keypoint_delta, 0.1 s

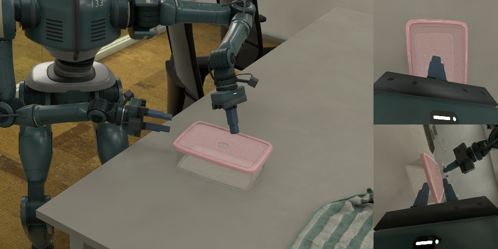R 17 854 1519, 99 8 -6, 8 -99 -13, 35. L 215 830 1468, 26 90 -33, -65 -9 -75, 0. Camera 959, 4 49 87, 100 -9 0

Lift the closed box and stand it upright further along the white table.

R493496490497508508500510496 L527489511477495480504498495
